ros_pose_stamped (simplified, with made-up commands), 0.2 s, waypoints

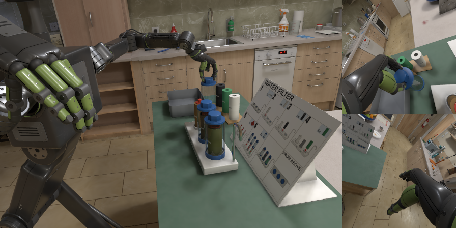R 309 -381 463, 0 0 -100, 100 0 0, 96, tips 15 -12 123, 21 106 124, 4 106 125, -13 107 122, -28 104 102. L 469 529 224, 0 -1 -100, -76 -65 0, 39, tips 14 -19 124, 24 -72 125, 6 -73 125, -10 -43 56, -22 -42 51. Base. Camera 543 -652 595, -21 88 -42, 98 19 -9
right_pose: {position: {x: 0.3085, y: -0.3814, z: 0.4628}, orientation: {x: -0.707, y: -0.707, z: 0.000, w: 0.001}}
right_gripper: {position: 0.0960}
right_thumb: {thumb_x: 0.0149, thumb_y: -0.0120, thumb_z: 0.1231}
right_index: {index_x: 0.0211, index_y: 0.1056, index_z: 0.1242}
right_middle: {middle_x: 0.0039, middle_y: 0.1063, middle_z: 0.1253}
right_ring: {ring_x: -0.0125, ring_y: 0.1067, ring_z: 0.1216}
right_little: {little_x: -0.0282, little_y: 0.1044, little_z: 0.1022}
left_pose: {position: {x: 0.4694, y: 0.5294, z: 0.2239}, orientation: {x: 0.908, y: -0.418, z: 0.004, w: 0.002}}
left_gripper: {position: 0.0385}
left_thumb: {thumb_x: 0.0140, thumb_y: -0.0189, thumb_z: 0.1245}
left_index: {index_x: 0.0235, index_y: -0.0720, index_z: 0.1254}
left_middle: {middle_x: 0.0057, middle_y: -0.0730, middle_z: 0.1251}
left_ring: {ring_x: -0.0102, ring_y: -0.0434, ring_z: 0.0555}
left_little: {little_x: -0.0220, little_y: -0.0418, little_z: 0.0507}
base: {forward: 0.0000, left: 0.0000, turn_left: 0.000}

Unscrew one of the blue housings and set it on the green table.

right_pose: {position: {x: 0.3086, y: -0.3815, z: 0.4627}, orientation: {x: -0.707, y: -0.707, z: 0.000, w: 0.001}}
left_pose: {position: {x: 0.4698, y: 0.5291, z: 0.1925}, orientation: {x: 0.885, y: -0.465, z: 0.008, w: 0.003}}
left_gripper: {position: 0.0235}
left_thumb: {thumb_x: 0.0163, thumb_y: -0.0477, thumb_z: 0.1166}
left_index: {index_x: 0.0218, index_y: -0.0573, index_z: 0.1221}
left_middle: {middle_x: 0.0057, middle_y: -0.0595, middle_z: 0.1208}
left_ring: {ring_x: -0.0103, ring_y: -0.0436, ring_z: 0.0554}
left_little: {little_x: -0.0216, little_y: -0.0418, little_z: 0.0506}
base: {forward: -0.0001, left: 0.0000, turn_left: 0.000}
